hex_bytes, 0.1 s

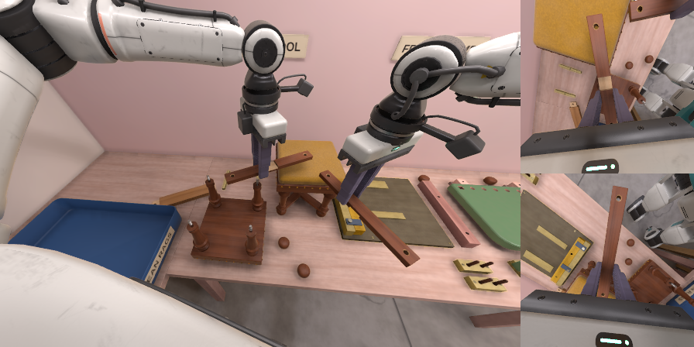R 205 322 243, 0 100 0, -91 0 -42, 27. L 1 315 323, -1 100 0, 39 1 -92, 27. Base. Camera 1312, 0 72 70, 100 0 0

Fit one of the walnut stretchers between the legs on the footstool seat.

800800800800800800FF380483C7F480B8057E0FFF800800800
